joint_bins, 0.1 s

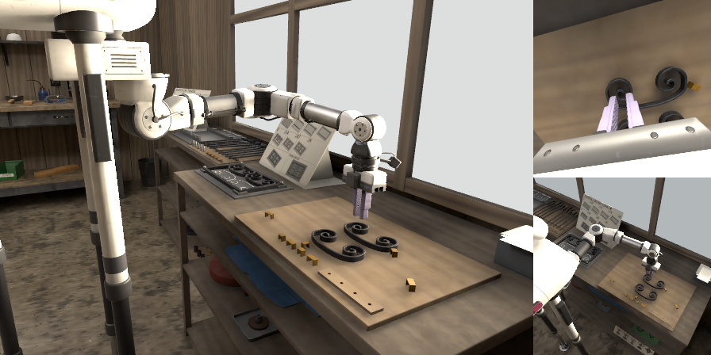R joints -12 95 97 90 85 83 -77, 709 -303 65, -1 0 -100, 0 -100 0, 16. Torso joints 625. Base. Camera 34 -1001 434, 47 84 -28, 87 -49 1

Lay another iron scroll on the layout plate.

135 127 128 121 128 128 128 36 128 128 128 128
